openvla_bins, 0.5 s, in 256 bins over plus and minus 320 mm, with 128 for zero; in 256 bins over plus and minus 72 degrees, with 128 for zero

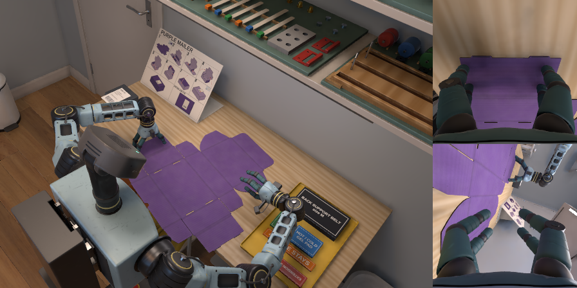R 122 141 1433, -67 -38 64, -31 -63 -71, 45, tips 19 -30 131, 19 30 131, -19 30 131, -19 -30 131. L -298 4 1659, -8 68 73, 81 -38 45, 112, tips 19 67 131, 19 -66 131, -19 -66 131, -19 67 131. Base. Camera 2031, 8 -68 -73

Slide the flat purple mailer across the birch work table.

128 132 132 128 128 128 101 128 128 128 128 128 128 128 128 128 128 128 128 107 139 115 129 121 121 255 128 128 128 128 128 128 128 128 128 128 128 128 128 128 128
